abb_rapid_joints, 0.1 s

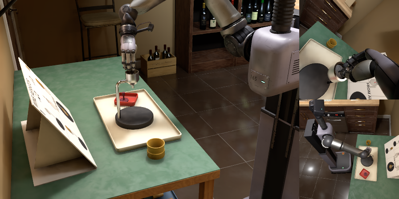R joints 161 26 -16 92 25 -60 -97, 480 -275 225, 2 4 -100, 52 86 5, 7, tips 13 29 104, 18 49 105, 4 48 105, -10 44 102. Torso joints 770. Base. Camera 978 755 666, -43 -78 -45, -87 49 -3
MoveAbsJ [160.7,26.0,-16.2,91.9,25.3,-59.7,-97.1], vmax, fine, tool0;
g_MoveTo 6.6;
Set_thumb [13.0,29.5,104.3];
Set_index [18.1,49.2,105.5];
Set_middle [3.6,48.2,105.5];
Set_ring [-10.1,44.3,101.9];
Set_torso [769.7];
Set_base [0.0,0.0,0.0];

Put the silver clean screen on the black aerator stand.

MoveAbsJ [161.6,25.3,-16.3,91.1,25.1,-61.2,-95.9], vmax, fine, tool0;
g_MoveTo 8.4;
Set_thumb [13.0,28.0,104.4];
Set_index [18.1,51.2,105.5];
Set_middle [3.6,50.2,105.5];
Set_ring [-10.1,46.3,101.9];
Set_base [-0.1,0.1,0.0];
